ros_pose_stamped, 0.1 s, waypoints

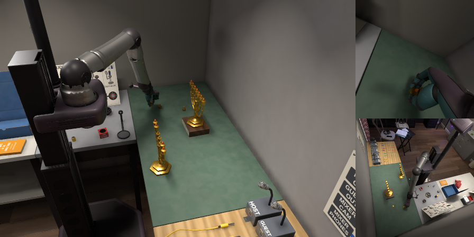R 412 495 52, 0 0 -100, 50 86 0, 11, tips 15 32 124, 23 58 125, 6 59 125, -10 41 57, -22 41 51. Base. Camera 205 -1036 1024, 20 79 -58, 97 -24 0
pose: {position: {x: 0.4122, y: 0.4946, z: 0.0515}, orientation: {x: 0.261, y: 0.965, z: 0.002, w: 0.001}}
gripper: {position: 0.0111}
thumb: {thumb_x: 0.0155, thumb_y: 0.0321, thumb_z: 0.1236}
index: {index_x: 0.0234, index_y: 0.0580, index_z: 0.1251}
middle: {middle_x: 0.0060, middle_y: 0.0585, middle_z: 0.1252}
ring: {ring_x: -0.0101, ring_y: 0.0412, ring_z: 0.0569}
little: {little_x: -0.0215, little_y: 0.0410, little_z: 0.0515}
base: {forward: 0.0000, left: 0.0000, turn_left: 0.000}

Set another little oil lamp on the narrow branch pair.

pose: {position: {x: 0.4122, y: 0.4946, z: 0.0520}, orientation: {x: 0.260, y: 0.966, z: 0.002, w: 0.000}}
gripper: {position: 0.0003}
thumb: {thumb_x: 0.0160, thumb_y: 0.0432, thumb_z: 0.1204}
index: {index_x: 0.0221, index_y: 0.0516, index_z: 0.1230}
middle: {middle_x: 0.0055, middle_y: 0.0516, middle_z: 0.1221}
ring: {ring_x: -0.0095, ring_y: 0.0403, ring_z: 0.0579}
little: {little_x: -0.0209, little_y: 0.0403, little_z: 0.0520}
base: {forward: -0.0003, left: -0.0002, turn_left: 0.000}
